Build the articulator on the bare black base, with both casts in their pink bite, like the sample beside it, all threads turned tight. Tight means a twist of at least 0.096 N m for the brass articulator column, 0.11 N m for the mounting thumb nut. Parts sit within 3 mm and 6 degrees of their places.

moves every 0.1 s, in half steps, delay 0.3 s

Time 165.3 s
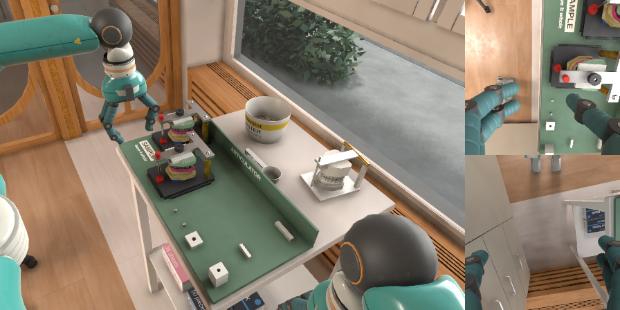C540 R537616286500600501459499591126t500425646i512574647m488574647e546570212 L452619402504600502585496552055t500537646i512465647m488465647e380573377

hold
hold
hold
hold
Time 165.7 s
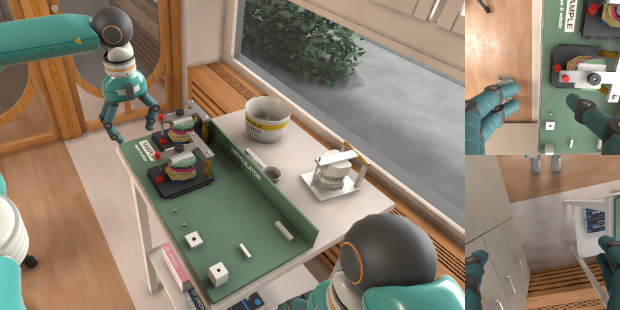C540 R537616286500600501459499591126t500425646i512574647m488574647e546570212 L452619403504600502585496552055t500537646i512464647m488465647e380573377

hold
hold
hold
hold
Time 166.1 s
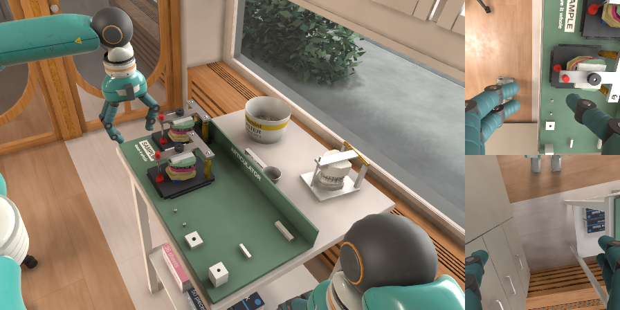C540 R537616286500600501459499591126t500425646i512574647m488574647e546570212 L452619403504600502585496552055t500537646i512464647m488465647e380573377

done
